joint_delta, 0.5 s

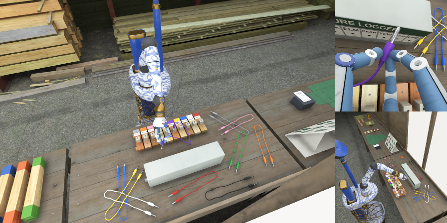R joints -6 31 -8 108 -105 8 -145, 674 -61 173, 68 -21 -70, -36 -93 -8, 6, tips 0 -24 146, 7 1 148, -3 0 145. Torso joints 576. Base. Camera 1195 -158 1092, -61 17 -77, 31 95 -3

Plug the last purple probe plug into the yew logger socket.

R391598246394345172517509t500514494i476489483m518490487 B500500500
